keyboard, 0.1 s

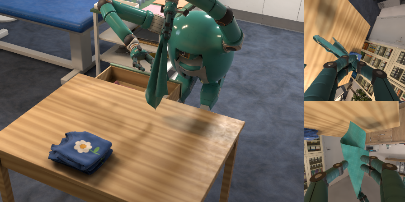R 2 1012 1838, 38 18 -91, 92 1 39, 27, tips 0 -22 145, 12 22 147, -12 21 147. L 81 779 1715, -15 74 -66, -4 -67 -74, 0, tips 0 3 145, 12 -3 147, -12 -4 147. Base. Camera 1978, 1 55 84, 100 -2 0

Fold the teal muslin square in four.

R> d6 s2 i1 e2 L> a1 s1 q1 j1
